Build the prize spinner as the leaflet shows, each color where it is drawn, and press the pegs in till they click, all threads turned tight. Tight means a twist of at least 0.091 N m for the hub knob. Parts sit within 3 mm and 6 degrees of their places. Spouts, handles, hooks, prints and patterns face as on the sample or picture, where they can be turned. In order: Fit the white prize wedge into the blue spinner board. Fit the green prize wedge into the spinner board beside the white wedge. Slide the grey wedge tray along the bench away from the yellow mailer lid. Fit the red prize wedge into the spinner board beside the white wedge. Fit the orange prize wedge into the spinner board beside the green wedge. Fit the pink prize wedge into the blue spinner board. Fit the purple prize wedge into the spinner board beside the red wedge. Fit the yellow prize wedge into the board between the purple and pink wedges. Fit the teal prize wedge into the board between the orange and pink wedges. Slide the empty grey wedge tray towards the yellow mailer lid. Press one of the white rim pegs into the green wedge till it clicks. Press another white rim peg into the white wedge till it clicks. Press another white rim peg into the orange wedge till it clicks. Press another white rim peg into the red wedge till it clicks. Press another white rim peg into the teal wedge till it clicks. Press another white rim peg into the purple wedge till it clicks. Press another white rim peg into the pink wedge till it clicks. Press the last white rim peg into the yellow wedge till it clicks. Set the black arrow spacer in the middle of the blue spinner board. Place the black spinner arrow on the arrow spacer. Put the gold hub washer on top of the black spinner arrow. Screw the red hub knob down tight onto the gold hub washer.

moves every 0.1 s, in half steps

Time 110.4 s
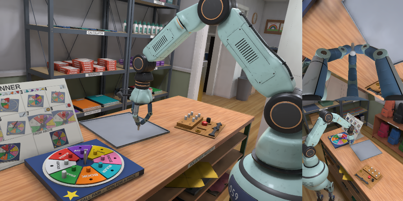C516 R494596500500600501535499594008t500488645i510506646m489506646e550479460

R422500424499498502500
R422502424499498502500
R422504424498496501500
R421504424i485488489
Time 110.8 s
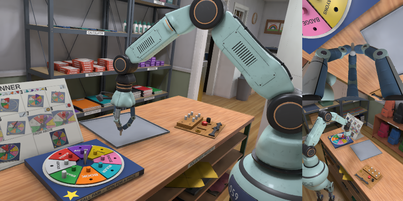C516 R477596483500600500533500594008t500488645i510506646m489506646e542483452

R422504424500498500500
R422506424500496500500
R422508424499496502500
R421508424
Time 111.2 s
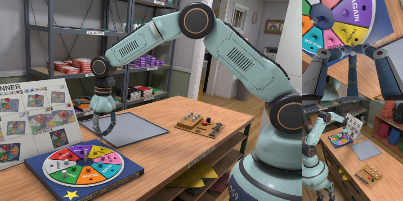C516 R460597467500600500531500595008t500488645i511506646m489506646e533491445

R422506424499498502500
R422508424499496502500
R422508424
R422510424500498500500
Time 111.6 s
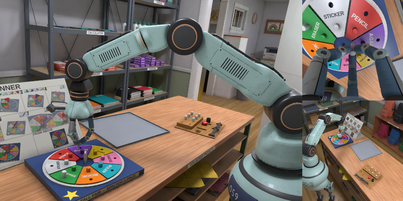C516 R443599451500600501529500596008t500488645i511506646m489506646e524502438

R424512425500496500500
R432520434
R443524445
R464524466
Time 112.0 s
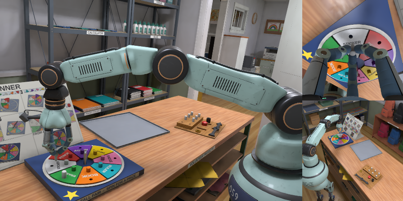C516 R430603437501600501528499596008t500488645i511506646m489506646e515523432

R482518484499498502500
R493508494
R497502497499500502500
hold
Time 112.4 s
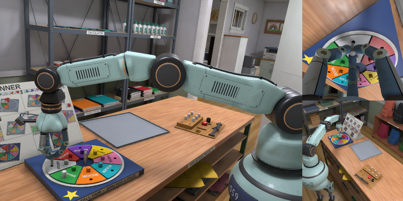C516 R428605436500600501527500596008t500488645i511506646m489506646e514528431

hold
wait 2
R499498502
hold
hold
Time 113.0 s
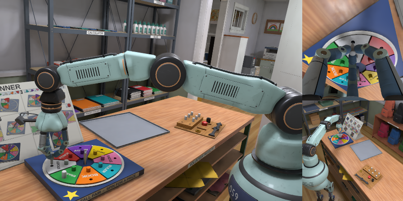C516 R428605436499600500527500596008t500488645i511506646m489506646e514528431

hold
R500502500
R500506500
R499510502
R499514502
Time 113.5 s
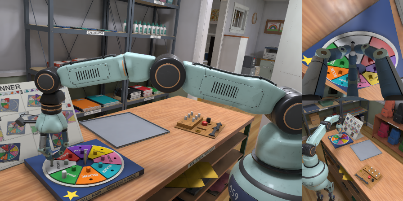C516 R428606436500600500527500596008t500488645i511506646m489506646e514529431

R500516500
R500516500
R500518500
R500522500
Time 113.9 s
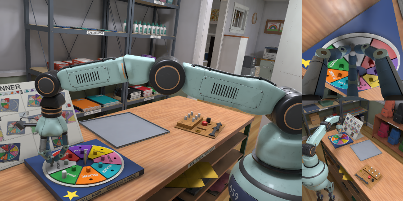C516 R428609436499600500527500596008t500488645i511506645m489506646e513530431

R500528500500500500500
R500526500
R500530500
R500534500i483491490
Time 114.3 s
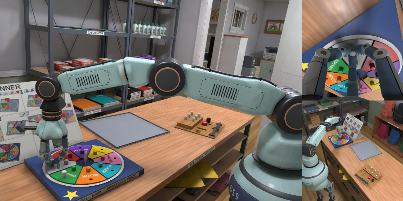C516 R428612436499600500527500596008t500488645i511505645m490506645e513532431

R500532500
R500524500
R500516500
R500508500
R500502500
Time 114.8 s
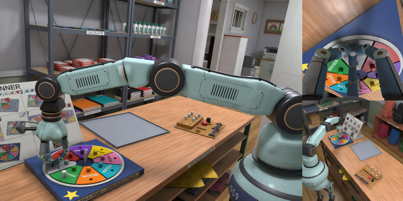C516 R428612436499600500527500596008t500488645i510506645m490506645e513532431

R500498500
R500498500
R500498500
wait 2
Rt500507497i491495495m509495495
Rt500500499i499500500m501500500
Rt500498500i502501500m498501500
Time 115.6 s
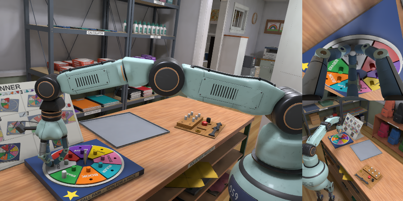C516 R428611436499600500527500596010t500487646i511507646m488506646e513531431

Rt500496500i504502500m497502500
Rt500496500m497502500
Rm497502500
Rt500498500i503502500m497502500
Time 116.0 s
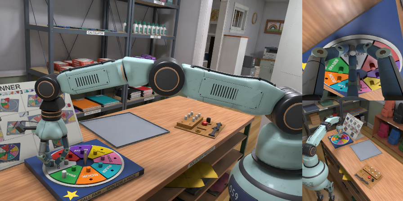C516 R428611436499600500527500596018t500482646i515508646m485508646e513531431

Rt500498500
R501494502t500498501i502502501m498501501
R503486505t500498501i502501501
R512476514
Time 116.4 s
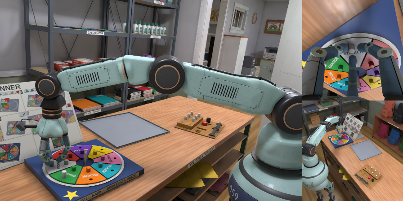C516 R428609437499600500527500596023t500480646i517510647m483510647e514530431

R528468531
R547466552
R562474571
R570484580
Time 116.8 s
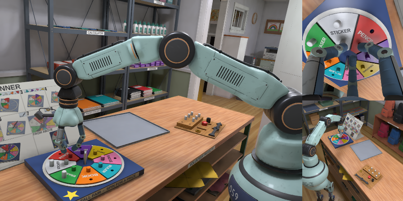C516 R439603449499600500527500596024t500480647i518510647m483510647e519512436

R571490582
R575492585
R575492585
R573492583
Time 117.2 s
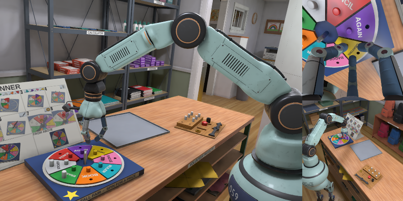C516 R456601467499600500527500596024t500480647i518510647m483510647e528498444

R573492583
R573492583
R575492585
R575492585
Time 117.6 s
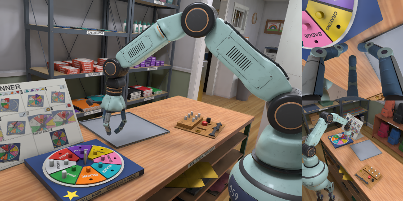C516 R472600485499600500527500596024t500480647i518510647m483510647e536490452

R573492583
R573494583
R573496583
R573496583
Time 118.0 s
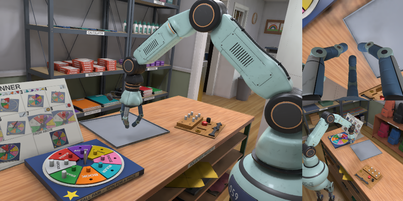C516 R488598503499600500527500596024t500480647i518510647m483510647e544485461

R573496583
R573498583
R575500585
R575502583
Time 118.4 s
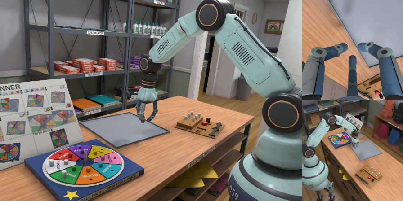C516 R504598522499600500527500596024t500480647i518510647m483510647e551484469

R575502583
R571502582
R571502582
R573504583
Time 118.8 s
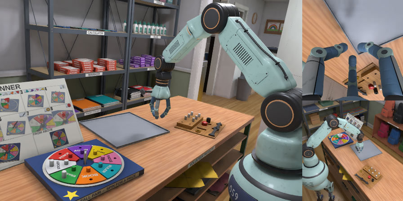C516 R520599539499600500527500596024t500480647i518510647m483510647e558485479

R575506583
R575506583
R573508583
R573508585
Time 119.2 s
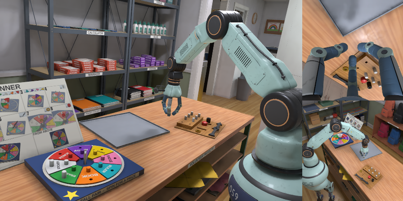C516 R537600557499600500527500596024t500480647i518510647m483510647e565490489

R575510585
R573512583
R575512583
R569514575
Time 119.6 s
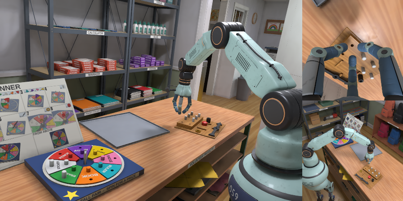C516 R553602575499600500527500596024t500480647i518510647m483510647e573498500

R563518569
R545520551
R526518531502500499500
R511510514
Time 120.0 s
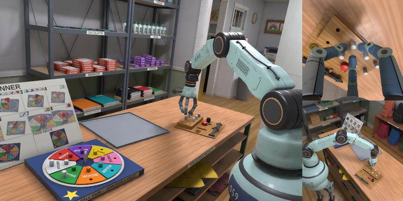C516 R561606585500600500527500596024t500480647i518510647m483510647e579507508

R503504503
hold
R500500500
hold
R500502500
R500506500
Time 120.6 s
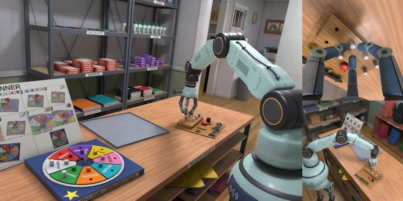C516 R561607585500600501527499596024t500480647i518510647m483510647e579508508

R502510501
R502516501
R500520500
R500522500
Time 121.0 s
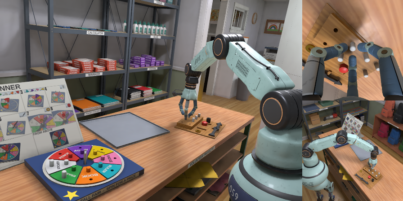C516 R562610585500600501527499596024t500480647i518510647m483510647e579509509

R500518500t500505500i496498500m505497500
R500512500
R500506500t500505500i495497500m505497500
Rt500505500i495497500m506497499
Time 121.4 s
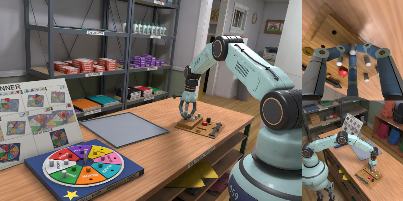C516 R562613585500600501527499596015t500485647i514508647m487507647e579511509

Rt500505500i495497500m505497500
Rt500505500i495497500m505497500
Rt500505497i493496496m507496496
R500502500t500510494i486492491m514492490
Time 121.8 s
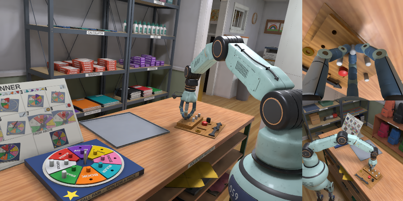C516 R562613585500600501527499596010t500487647i512507648m489506648e579511509

Rt500515491i480489486m520489485
Rt500514492i482489487m519490487
R500498500
R500494500
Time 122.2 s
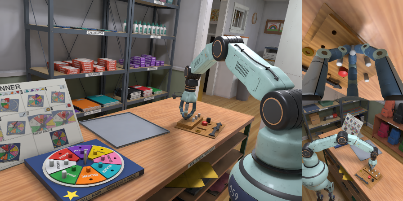C516 R562613585500600501527499596008t500488646i511506646m490505646e579511509

R500486500
R500474500
R499464498
R492464485
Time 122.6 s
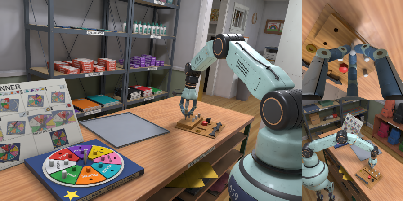C516 R561608585500600501527499596008t500488646i511506646m490505646e579508508

R482466470
R468472447
R455478426498498499500
R447482413
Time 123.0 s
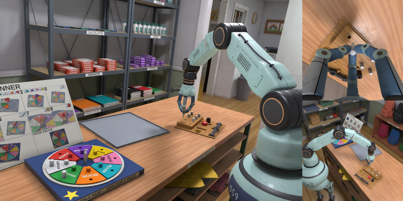C516 R555602574500600501527499596008t500488646i511506646m490505646e576497501

R444484408
R444486408
R444488408500498500500
R444488408
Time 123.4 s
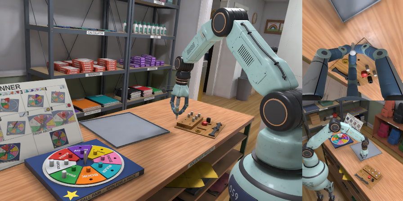C516 R543599554500600501526499597008t500488646i511506646m490505646e569486488

R445488406498498499500
R445490406
R445492406498498501500
R445492406
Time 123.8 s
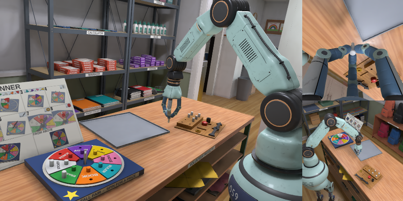C516 R531596534500600501525499597008t500488646i511506646m490505646e564478476

R444494408
R444496408500498500500
R445496406
R445496406
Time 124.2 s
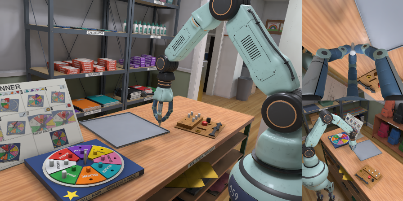C516 R519595514500600501524499597008t500488646i511506646m490505646e560474464

R445498406498498501500
R444500408
R444500408
R445502406
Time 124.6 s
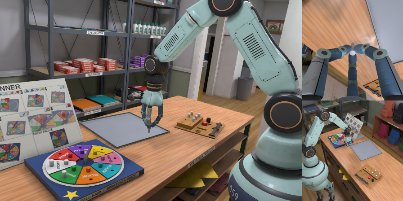C516 R507595493500600501523499597008t500488646i511506646m490505646e556472454

R445502406500498500500
R445502406
R445504406498498501500
R445506406
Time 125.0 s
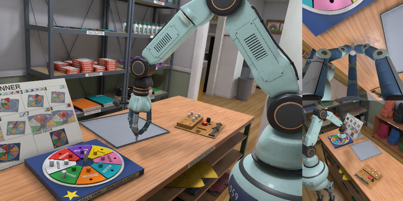C516 R494596473500600501522499598008t500488646i511506646m490505646e551473445

R445508406
R443508406500498500500
R443508406
R446510409498498501500
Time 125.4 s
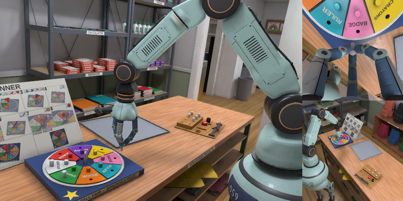C516 R482597453500600501521499598008t500488646i511506646m490505646e544477436

R446512409
R445514406
R447514407500498500500
R452516417
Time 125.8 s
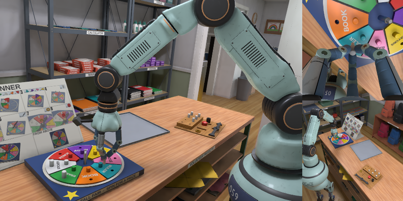C516 R470600433500600501519499598008t500488646i511506646m490505646e537483428

R459520433
R473518456
R488514478
R496508493
